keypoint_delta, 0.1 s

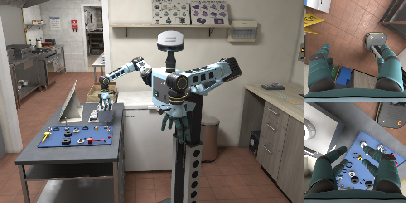R -360 664 1855, 0 100 1, 60 1 -80, 36, tips 19 -26 131, 19 26 131, -19 26 131, -19 -26 131. L 100 453 961, 0 100 0, -50 0 87, 112, tips 19 66 131, 19 -66 131, -19 -66 131, -19 66 131. Base. Camera 820, 0 31 95, 100 -1 0

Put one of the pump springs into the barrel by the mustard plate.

R514516434498502500504500493t500500500i500500500m500500500r500500500 L500500500500500500500500500 B500500500
